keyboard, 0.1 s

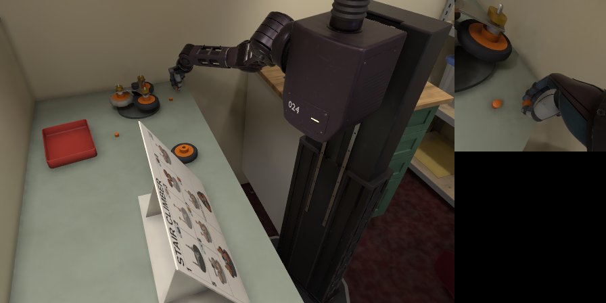R -193 709 1237, 0 100 -1, -58 1 82, 6, tips 12 30 104, 21 49 105, 5 48 104, -8 36 47, -18 35 43. Base. Camera 746, 2 65 76, 100 -2 0

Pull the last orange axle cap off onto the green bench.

> f6 x6
